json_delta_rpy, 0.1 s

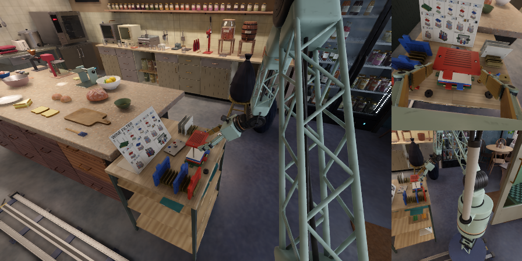R 792 -89 1009, 46 57 -68, 77 -63 0, 150. Base. Head -16 37. Camera 64 185 1666, 77 -23 -60, -28 -96 0

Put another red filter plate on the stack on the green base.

{"arm": {"position": {"x": 0.0, "y": 0.3, "z": -4.4}, "grip": 0.82}}
